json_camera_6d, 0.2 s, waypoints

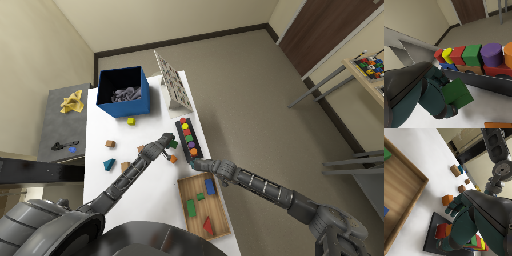R 48 209 768, -2 -1 100, -100 5 -2, 61, tips 15 9 124, 24 84 126, 6 85 125, -10 40 65. L -141 97 846, 1 35 94, -35 88 -33, 37, tips 15 -19 125, 24 -72 126, 7 -72 125, -10 -41 59. Base. Head 17 69. Camera 903, 0 -36 -93
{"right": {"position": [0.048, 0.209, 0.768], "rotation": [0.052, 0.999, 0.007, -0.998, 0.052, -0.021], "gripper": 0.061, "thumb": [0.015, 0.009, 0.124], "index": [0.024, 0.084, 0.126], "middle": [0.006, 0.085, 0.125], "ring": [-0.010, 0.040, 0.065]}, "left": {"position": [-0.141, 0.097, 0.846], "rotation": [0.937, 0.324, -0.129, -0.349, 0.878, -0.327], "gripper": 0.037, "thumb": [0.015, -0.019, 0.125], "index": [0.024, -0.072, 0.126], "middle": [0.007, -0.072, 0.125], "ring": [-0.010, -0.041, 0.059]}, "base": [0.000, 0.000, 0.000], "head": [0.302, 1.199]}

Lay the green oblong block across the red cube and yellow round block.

{"right": {"position": [0.048, 0.209, 0.768], "rotation": [0.052, 0.999, 0.007, -0.998, 0.052, -0.020], "gripper": 0.061, "thumb": [0.015, 0.009, 0.124], "index": [0.024, 0.085, 0.125], "middle": [0.006, 0.085, 0.125], "ring": [-0.010, 0.040, 0.066]}, "left": {"position": [-0.131, 0.081, 0.831], "rotation": [0.875, 0.448, -0.182, -0.484, 0.818, -0.312], "gripper": 0.022, "thumb": [0.016, -0.029, 0.123], "index": [0.023, -0.066, 0.125], "middle": [0.007, -0.066, 0.123], "ring": [-0.010, -0.042, 0.057]}, "base": [0.000, 0.000, 0.000], "head": [0.314, 1.195]}
